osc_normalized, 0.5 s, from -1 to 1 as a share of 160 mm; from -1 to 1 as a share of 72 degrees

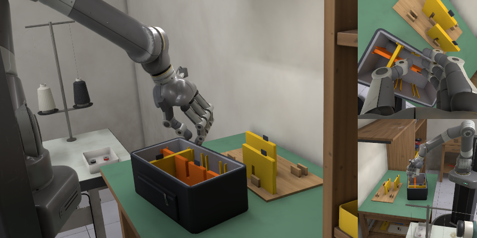R 387 -337 185, 27 -30 -91, -37 -91 19, 21, tips 0 -24 175, 30 21 178, 0 21 178, -30 21 178. Base. Camera -679 -479 559, 94 16 -30, 14 -99 -10

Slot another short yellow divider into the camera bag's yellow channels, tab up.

[0.023, -0.547, 0.006, -0.070, 0.111, 0.312, 0.73, 0.000, 0.000, 0.000, 0.000, 0.000, 0.000, 0.000, 0.000, 0.000, 0.000, 0.000, 0.000, 0.000, 0.000, 0.000]
